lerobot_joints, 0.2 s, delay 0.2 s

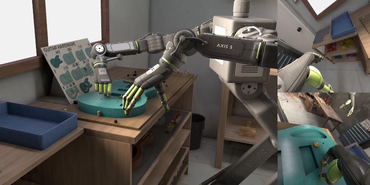R joints 75 16 -74 39 109 -83 -87, 577 -97 53, 0 0 -100, -27 96 0, 10, tips 17 28 107, 18 63 108, 6 44 74, -10 41 66, -21 39 59. L joints 68 93 -63 120 72 -64 38, 419 421 184, 0 0 -100, -99 -11 0, 96, tips 15 12 123, 21 -106 124, 4 -106 125, -13 -107 122, -28 -104 102. Torso joints 371. Base. Camera 468 1281 496, -3 -96 -29, -100 3 1
{"right_j1.pos": 74.9, "right_j2.pos": 15.8, "right_j3.pos": -73.8, "right_j4.pos": 39.4, "right_j5.pos": 108.8, "right_j6.pos": -83.3, "right_j7.pos": -87.1, "right_grip.pos": 11, "right_thumb_x.pos": 17.1, "right_thumb_y.pos": 28.0, "right_thumb_z.pos": 106.5, "right_index_x.pos": 17.9, "right_index_y.pos": 62.7, "right_index_z.pos": 108.3, "right_middle_x.pos": 5.8, "right_middle_y.pos": 43.5, "right_middle_z.pos": 74.2, "right_ring_x.pos": -10.2, "right_ring_y.pos": 40.7, "right_ring_z.pos": 65.6, "right_little_x.pos": -21.5, "right_little_y.pos": 39.0, "right_little_z.pos": 59.4, "left_j1.pos": 68.0, "left_j2.pos": 93.4, "left_j3.pos": -62.5, "left_j4.pos": 120.0, "left_j5.pos": 72.0, "left_j6.pos": -63.8, "left_j7.pos": 38.0, "left_grip.pos": 100, "left_thumb_x.pos": 15.0, "left_thumb_y.pos": 12.0, "left_thumb_z.pos": 123.1, "left_index_x.pos": 21.1, "left_index_y.pos": -105.7, "left_index_z.pos": 124.2, "left_middle_x.pos": 4.0, "left_middle_y.pos": -106.2, "left_middle_z.pos": 125.3, "left_ring_x.pos": -12.5, "left_ring_y.pos": -106.9, "left_ring_z.pos": 121.5, "left_little_x.pos": -28.1, "left_little_y.pos": -104.4, "left_little_z.pos": 102.2, "t1.pos": 371.5, "forward.pos": 0.0, "left.pos": 0.0, "turn_left.pos": 0.0}

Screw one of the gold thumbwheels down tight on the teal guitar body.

{"right_j1.pos": 75.1, "right_j2.pos": 18.6, "right_j3.pos": -76.4, "right_j4.pos": 44.4, "right_j5.pos": 110.6, "right_j6.pos": -78.7, "right_j7.pos": -81.4, "right_grip.pos": 0, "right_thumb_x.pos": 18.1, "right_thumb_y.pos": 33.4, "right_thumb_z.pos": 104.4, "right_index_x.pos": 18.8, "right_index_y.pos": 57.2, "right_index_z.pos": 105.7, "right_middle_x.pos": 6.3, "right_middle_y.pos": 43.5, "right_middle_z.pos": 69.4, "right_ring_x.pos": -10.2, "right_ring_y.pos": 40.7, "right_ring_z.pos": 61.4, "right_little_x.pos": -20.2, "right_little_y.pos": 39.0, "right_little_z.pos": 55.5, "left_j1.pos": 68.1, "left_j2.pos": 93.4, "left_j3.pos": -62.5, "left_j4.pos": 120.1, "left_j5.pos": 72.0, "left_j6.pos": -63.9, "left_j7.pos": 38.0, "left_grip.pos": 100, "left_thumb_x.pos": 15.0, "left_thumb_y.pos": 12.0, "left_thumb_z.pos": 123.1, "left_index_x.pos": 21.1, "left_index_y.pos": -105.6, "left_index_z.pos": 124.2, "left_middle_x.pos": 4.0, "left_middle_y.pos": -106.2, "left_middle_z.pos": 125.3, "left_ring_x.pos": -12.6, "left_ring_y.pos": -106.9, "left_ring_z.pos": 121.5, "left_little_x.pos": -28.2, "left_little_y.pos": -104.3, "left_little_z.pos": 102.2, "t1.pos": 371.0, "forward.pos": 0.0, "left.pos": 0.0, "turn_left.pos": 0.0}
